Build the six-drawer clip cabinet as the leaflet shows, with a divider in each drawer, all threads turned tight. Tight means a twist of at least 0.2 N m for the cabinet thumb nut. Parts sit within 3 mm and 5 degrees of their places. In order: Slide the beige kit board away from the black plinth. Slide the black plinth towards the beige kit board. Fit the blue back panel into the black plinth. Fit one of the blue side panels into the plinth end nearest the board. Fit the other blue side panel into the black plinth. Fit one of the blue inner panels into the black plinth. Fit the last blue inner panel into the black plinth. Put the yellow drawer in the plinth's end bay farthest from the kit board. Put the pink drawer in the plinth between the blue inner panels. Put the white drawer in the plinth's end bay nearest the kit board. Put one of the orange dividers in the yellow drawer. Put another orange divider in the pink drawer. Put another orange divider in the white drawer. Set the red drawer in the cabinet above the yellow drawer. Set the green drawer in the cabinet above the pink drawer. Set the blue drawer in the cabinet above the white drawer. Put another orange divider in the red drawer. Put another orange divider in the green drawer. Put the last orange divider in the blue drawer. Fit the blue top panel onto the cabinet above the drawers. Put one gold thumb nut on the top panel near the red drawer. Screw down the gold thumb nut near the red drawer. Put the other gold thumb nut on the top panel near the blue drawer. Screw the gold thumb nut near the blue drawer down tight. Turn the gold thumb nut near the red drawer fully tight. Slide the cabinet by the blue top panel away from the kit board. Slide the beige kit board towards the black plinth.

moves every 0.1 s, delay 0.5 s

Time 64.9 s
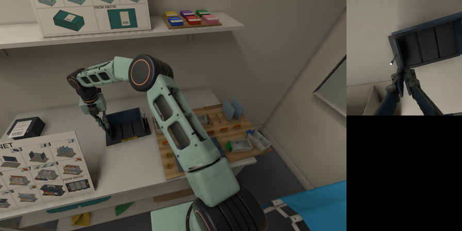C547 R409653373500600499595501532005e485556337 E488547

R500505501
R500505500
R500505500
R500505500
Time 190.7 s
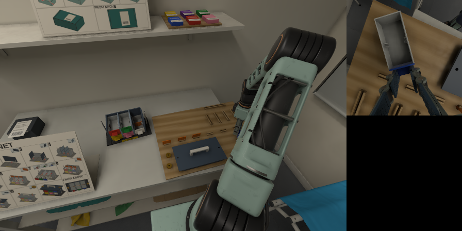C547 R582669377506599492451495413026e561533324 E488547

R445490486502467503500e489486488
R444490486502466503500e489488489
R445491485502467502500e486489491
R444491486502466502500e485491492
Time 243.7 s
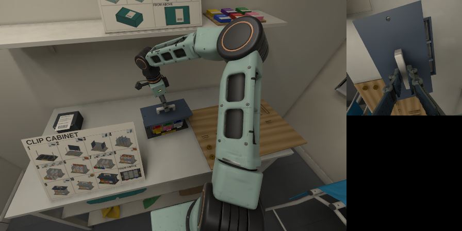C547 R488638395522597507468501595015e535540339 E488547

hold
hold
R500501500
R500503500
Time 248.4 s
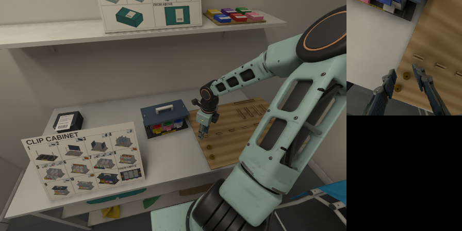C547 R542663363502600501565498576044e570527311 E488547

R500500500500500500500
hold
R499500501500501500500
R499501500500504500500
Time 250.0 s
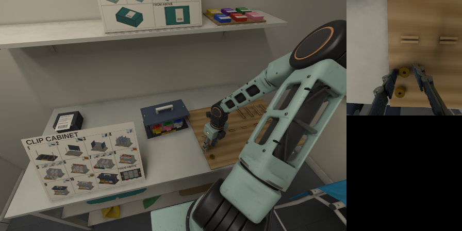C547 R548678358500600499585501552044e571533317 E488547

hold
hold
hold
hold
R498492501500497500500
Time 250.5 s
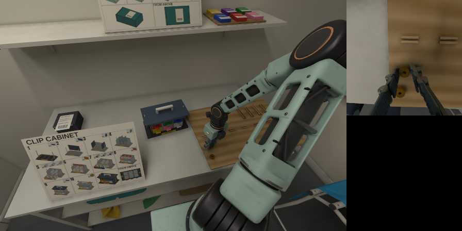C547 R548678358500600499585501552025e571533317 E488547

R494484502500492500500
R485483505500483500500
R477486508500474500500e501500500
R474487510500469500500e501503503
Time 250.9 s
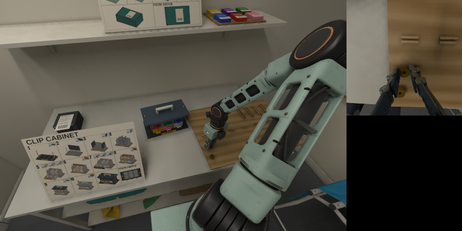C547 R548678358500600499585501552025e571533317 E488547

R472486510500467500500e500504504
R472486510500467500500
R472487510500468500500
R472487511500467501500
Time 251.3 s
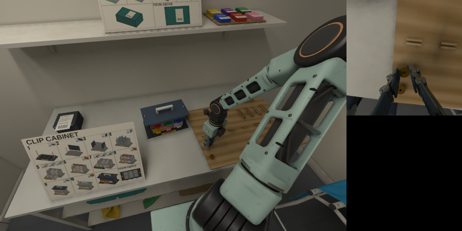C547 R542671360500600500570500571025e571531315 E488547

R472486510500466501500
R473486510500467500500e499508509
R472486510500467500500e499509510
R471487510500467500500e497509511
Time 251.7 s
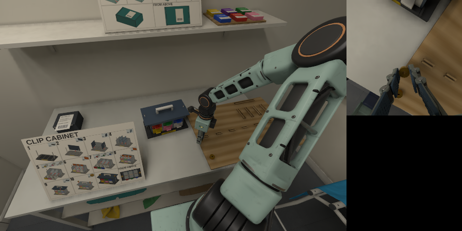C547 R532666364500600500534500594025e570533317 E488547

R472487510500468500500
R472486510500467501500
R472486510500466501500
R472487510500467500500
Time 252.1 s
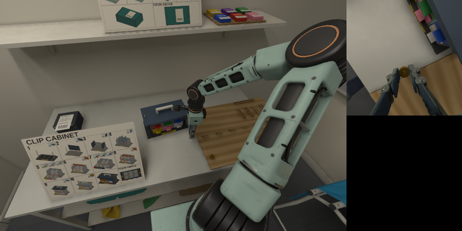C547 R518659369500600500477501597025e569536321 E488547

R471486511501467500500e492512515
R472486510500467500500
R472486510500466500500
R472487510500467501500
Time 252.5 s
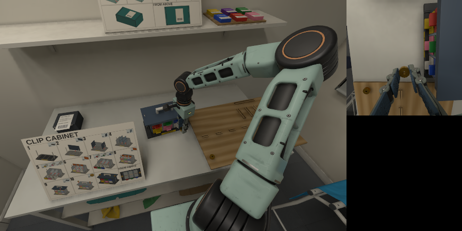C547 R507654373500600499439500579025e567539327 E488547

R472487510501467501500
R472486511501467500500e485512514
R472486510500467500500
R472486510500467500500
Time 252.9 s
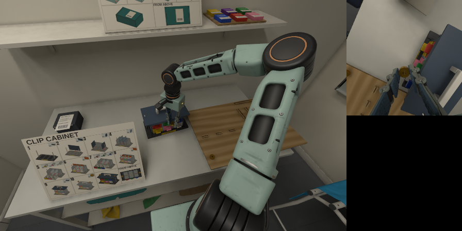C547 R495648377500600499408500539025e562544333 E488547

R472486510500467500500
R472486510501467500500
R472489510501467501500e480512512
R474500509500469501500e480517513
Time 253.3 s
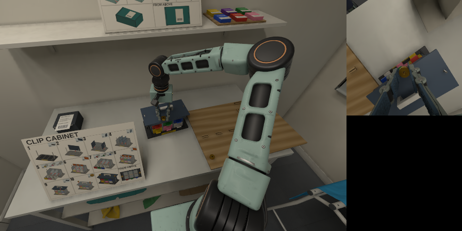C547 R483642382500600500400500490025e555549339 E488547

R478514508500474500500e481519512
R486522505501484500500
R494523502501493500500
R499514500
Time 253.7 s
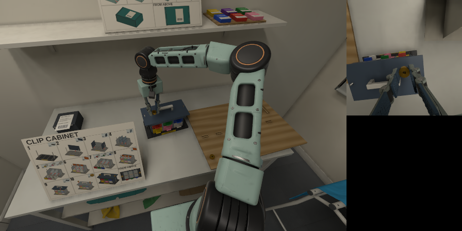C547 R469635387500600500421500438025e546554345 E488547

R500505500
hold
hold
R500499501
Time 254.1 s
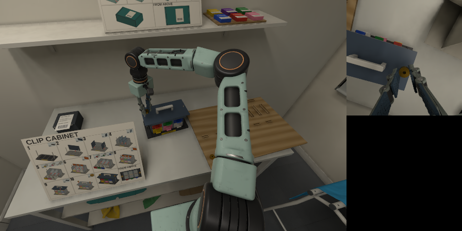C547 R463642389500600500439500420025e540560349 E488547

R498500502
R496501503
R496501503
R496501503
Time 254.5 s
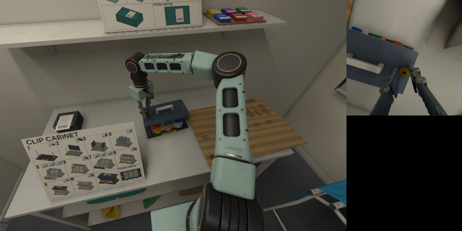C547 R463644389500600500440500420025e540561349 E488547

R496501503
R495501503
R495501503
R497502503
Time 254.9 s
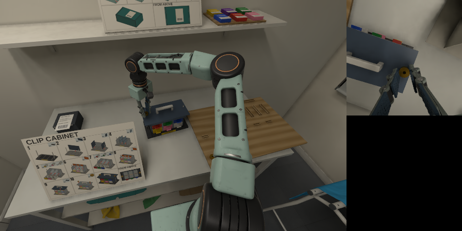C547 R461645390500600500440500420025e539561349 E488547

R498504502
R499505500
R500505500
R500506500
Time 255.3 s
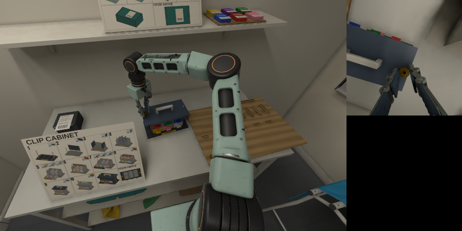C547 R459645392500600500440500420025e536562350 E488547

R500506500
R500505500
R500500500
hold
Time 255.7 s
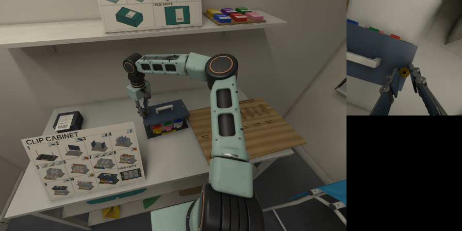C547 R459647392500600500440500420025e536563350 E488547

hold
hold
hold
hold
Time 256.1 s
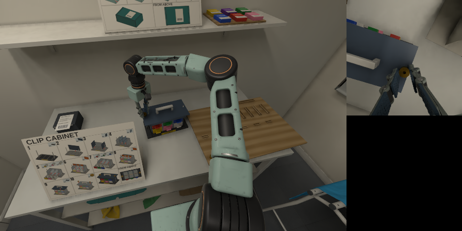C547 R459648392500600500440500420025e536564351 E488547

R500500500500504500500
R500500500500521500500
R500501500500539500500
R500501500500546500500
R501502501500547501500
R501502501500547501500
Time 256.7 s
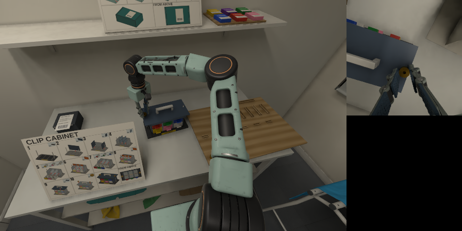C547 R459648392500600500435500424025e536564350 E488547

R501502501500548500500
R501502501500548500500
R501501501500547500500
R501501501500548500500
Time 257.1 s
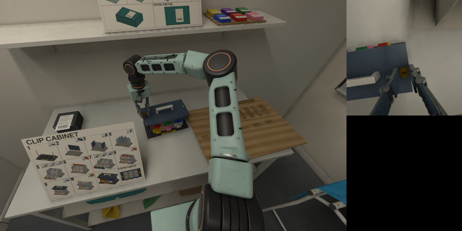C547 R459648392499600500402499482025e534559349 E488547

R501502501500547500500
R501501501500547500500
R501501501500548500500
R501502501500548500500
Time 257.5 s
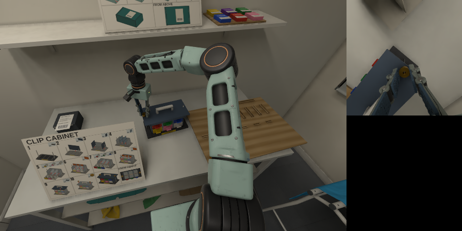C547 R459648392499600500410500544025e530553347 E488547

R502502501500548500500
R502501501500548500500
R502501500500548500500
R502501500500547500500
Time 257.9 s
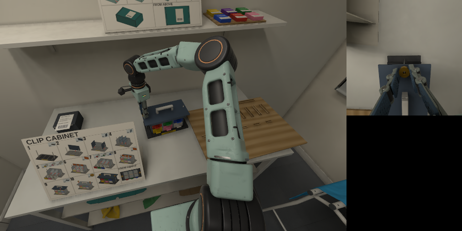C547 R459648392499600500460500592025e526548344 E488547

R501501500500547500500
R501502500500548500500
R501502500499547500500
R501502500499548500500
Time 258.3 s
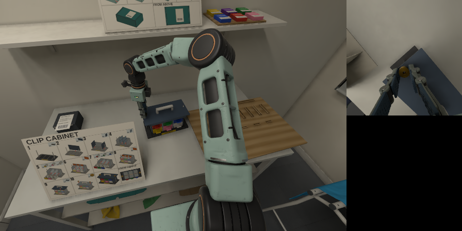C547 R459649392499600500539500592025e522543341 E488547

R501501500499548500500
R501501500500547500500
R501502500500548500500
R501502500500548500500
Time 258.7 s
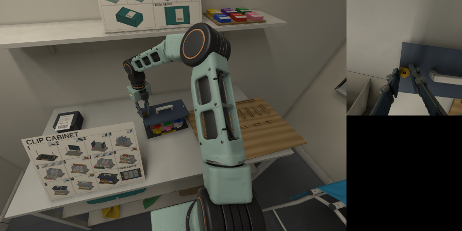C547 R459649392499600500585500552025e516539338 E488547

R501501500500548500500
R501501500500547500500
R501502500500547500500
R501502500500548500500
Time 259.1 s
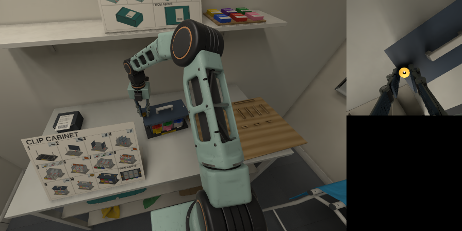C547 R459649392500600500599500483025e510536335 E488547

R501501501500547500500
R500501501500547500500
R500501501500545500500
R500501501500530500500
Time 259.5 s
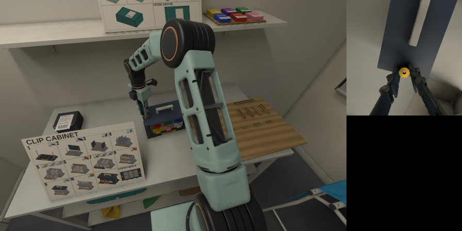C547 R459649392500600500563500422025e505534331 E488547

R500501501500511500500
hold
hold
R500501501500499500511
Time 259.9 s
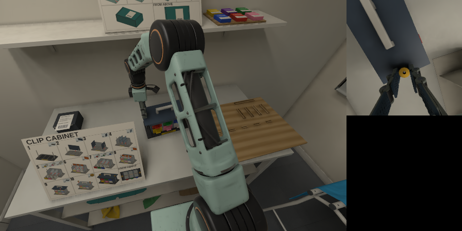C547 R459649392500600499498499400025e499533328 E488547

hold
hold
R500501500
R500500499500489500500
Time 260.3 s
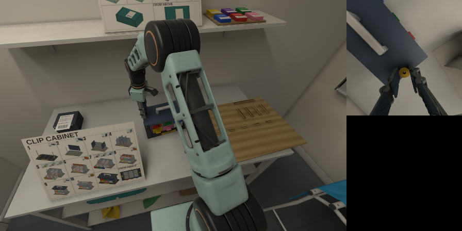C547 R459649392500600499487499401025e498533328 E488547

R500500500500466500500
R500500500500447500500
R500500500500442500500e517503510
R500500500500441500500
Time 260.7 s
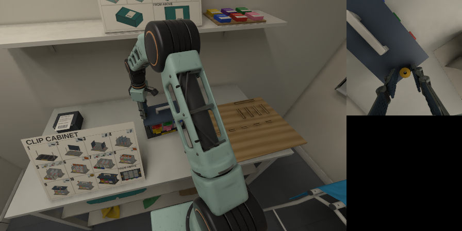C547 R459649392500600499488499401036e498533328 E488547

R500500500500441500500
R499500500500440500500
R500500500500442500500e516507509
R500500500500442500500
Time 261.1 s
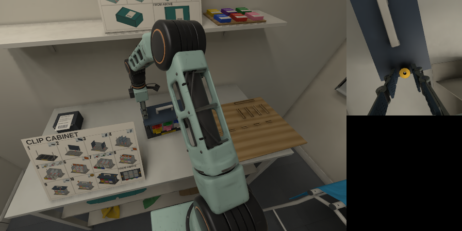C547 R459649392500600499552500415036e503534331 E488547

R500500500500441500500
R500500500500440500500
R500500500499440500500e516510510
R500500500499442500500
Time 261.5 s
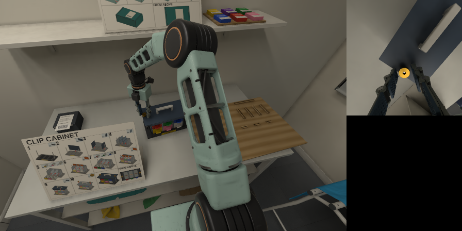C547 R459649392500600500599500486036e510536334 E488547

R500501500500441500500
R499500500500441500500
R500500500500441500500e514512509
R500500500500441500500
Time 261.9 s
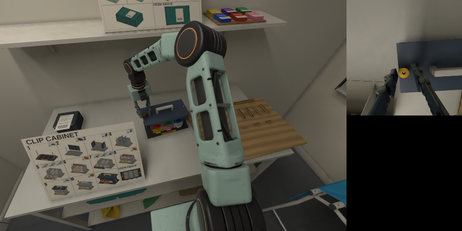C547 R459649392500600499573501568036e516539338 E488547

R501500500500442500500
R499500499500441500500
R500501500500441500500e512514508
R500501500500440500500
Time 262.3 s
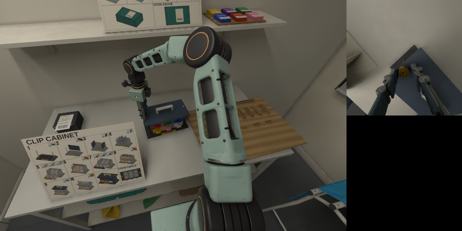C547 R459649392500600499482501598036e522544342 E488547

R500500500500441500500
R499500500500441500500
R500500500500442500500e510514506
R500500500500440500500
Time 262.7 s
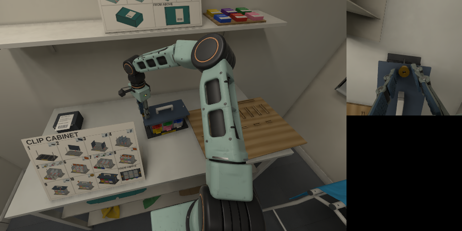C547 R459649392500600500413500549036e527549345 E488547

R500500500500441500500
R500500500500452500485
R500500500500475500500
R500501500500493500500e502505502
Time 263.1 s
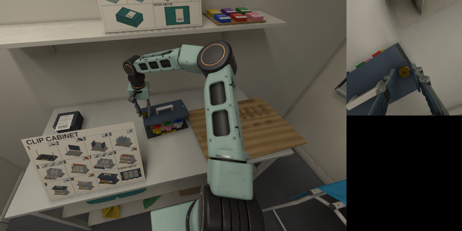C547 R459649392500600500404500474036e531554347 E488547

hold
hold
R501500500500500500500
R501500501500500500493
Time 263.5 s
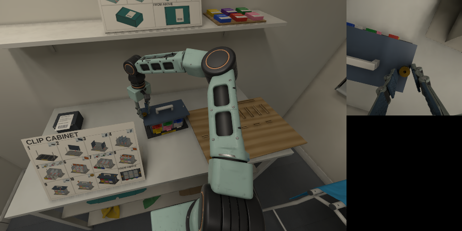C547 R459649392500600500440500420026e533558349 E488547

R501500501500500500504
hold
hold
hold
hold
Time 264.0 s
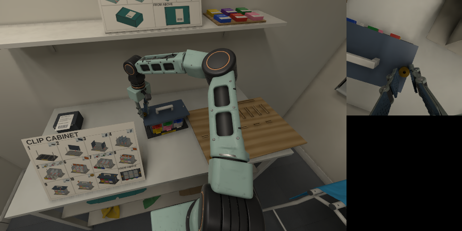C547 R459649392500600500440500420025e533559349 E488547

R501500501500523500500
R501500501500546500500
R501500501500555500500e493489496
R501500501500556500500
R501500500500556500500
R500500500500556500500
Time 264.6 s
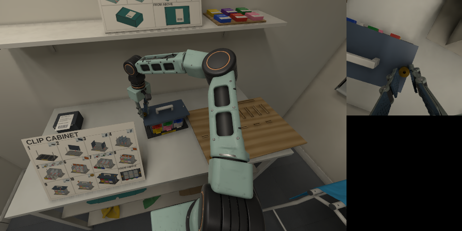C547 R459649392499600500431500428025e533558349 E488547

R500500501500555500500e492490495
R500500501500555500500
R500500501500554500500
R500500501500555500500
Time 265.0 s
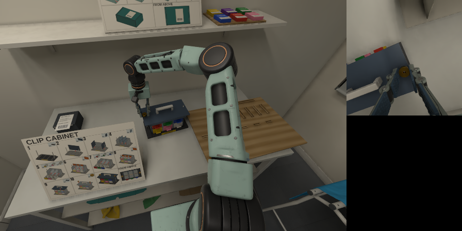C547 R459649392500600500400500502025e530552346 E488547

R500500501500555500500e490490494
R500500501500554500500
R500500501500555500500
R500500501500556500500
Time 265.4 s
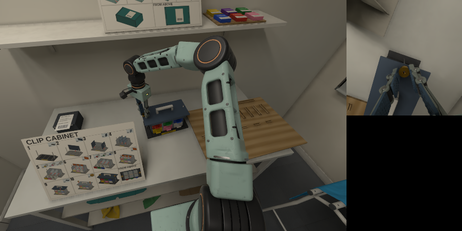C547 R459649392500600499433500574025e526547344 E488547

R500500501500556500500e488492494
R500500501500554500500
R500499501500554500500
R500499502500556500500
